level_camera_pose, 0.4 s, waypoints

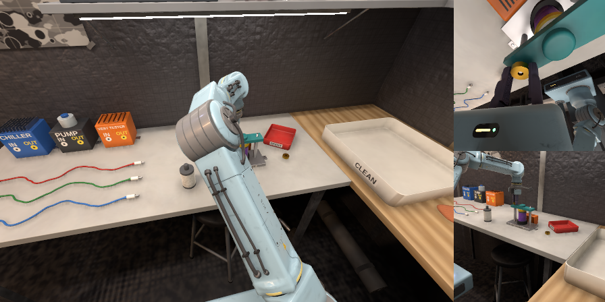R 18 440 620, -1 100 -1, 97 1 -23, 27. Base. Head -12 40. Camera 1425, 0 64 77, 100 0 0
R505610405499600499597501477027 B500500500 E500500

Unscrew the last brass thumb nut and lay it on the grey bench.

R504610408498600500578501563000
